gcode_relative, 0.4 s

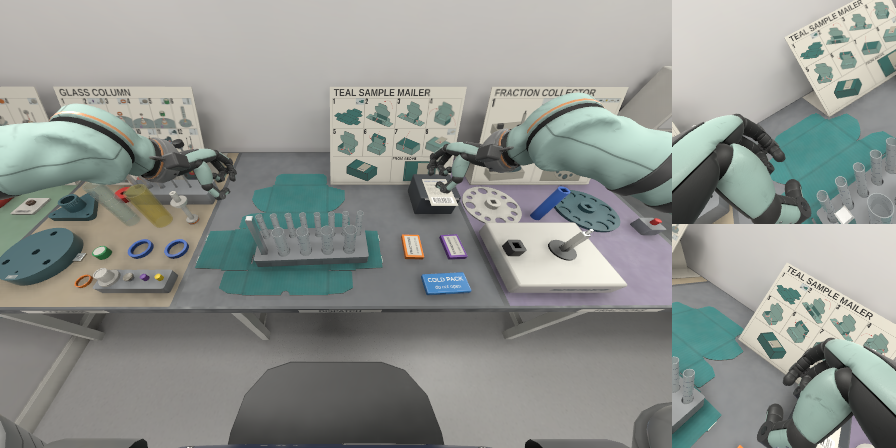R 478 -197 1084, -2 36 -93, 99 14 3, 14, tips 14 21 90, 14 58 92, 5 36 62. L 462 213 1082, 1 -38 -93, -100 4 -3, 14, tips 14 -21 90, 14 -58 92, 6 -37 62. Base. Head 0 46. Camera 123 3 1391, 62 0 -78, 0 -100 0

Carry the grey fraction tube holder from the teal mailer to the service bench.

T1 G91 G1 X0.7 Y-0.2 Z-0.3 A0.0 B0.0 C0.0 S13.9
T2 G91 G1 X0.7 Y-0.2 Z-0.3 A0.0 B0.0 C0.0 S14.0
M100 (base) -4.6 56.3 0.0
